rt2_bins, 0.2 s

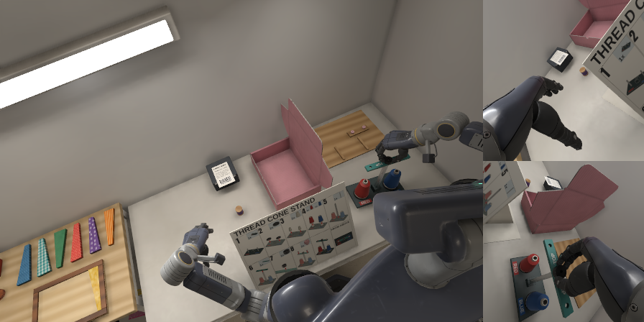R 376 -317 240, 0 -1 -100, 79 61 -1, 19, tips 14 29 124, 24 63 125, 7 63 125, -10 41 57, -22 41 51. L 400 380 218, 0 0 -100, -90 43 0, 96, tips 15 12 123, 21 -106 124, 4 -106 125, -13 -107 122, -28 -104 102. Base. Camera 16 249 1151, 56 -10 -82, -41 -89 -18

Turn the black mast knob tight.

0 128 128 127 128 129 80 244 128 128 128 128 128 128 128 128 128 128 128 128 128 128 128 128 128 128 128 128 128 0 128 128 128 128 128 128 128 128 128 128 128 128 128 128 128 128 128 128
